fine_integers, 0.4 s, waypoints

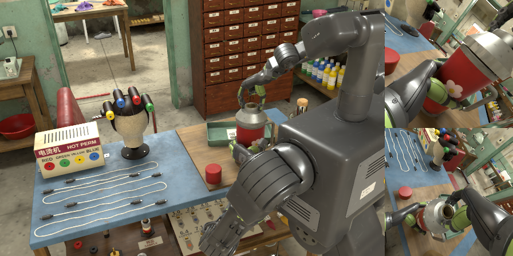R 471 -154 259, -1 -1 -100, 93 38 -1, 42, tips 13 18 124, 24 74 125, 7 76 126, -10 43 56, -22 42 51. L 471 -153 98, 47 -86 -21, -88 -47 -2, 96, tips 19 12 123, 22 -107 123, 5 -103 126, -12 -103 122, -28 -104 102. Base. Camera -324 632 859, 71 -47 -53, -58 -81 -5
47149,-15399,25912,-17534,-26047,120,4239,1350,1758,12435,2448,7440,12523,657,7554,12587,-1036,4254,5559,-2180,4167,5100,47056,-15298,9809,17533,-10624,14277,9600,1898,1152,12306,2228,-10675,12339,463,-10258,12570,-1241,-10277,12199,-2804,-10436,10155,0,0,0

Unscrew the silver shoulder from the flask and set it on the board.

47812,-14648,35886,-23203,-21098,155,2728,1749,5358,11335,2183,5552,12044,609,5617,11962,-1060,4282,5530,-2133,4164,5094,47119,-15235,9608,17551,-10492,14185,8666,2003,-4099,12396,2044,-7962,12844,278,-8456,12570,-1140,-9356,12374,-2809,-10428,10160,9,-2,1
